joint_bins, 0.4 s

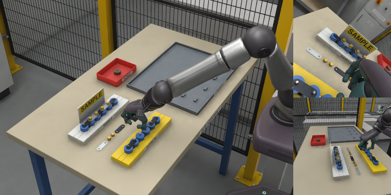R joints -54 38 -22 90 -25 29 64, 556 314 65, 0 0 -100, 100 -8 0, 13, tips 17 27 107, 17 66 108, 6 43 74, -10 40 66, -22 39 60. Torso joints 644. Camera -27 1287 1125, 37 -68 -63, -88 -48 0

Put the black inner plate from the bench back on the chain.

156 160 137 97 136 118 113 31 128 128 128 128 128 128 128 128 129 128 128 128 129 128 128 128
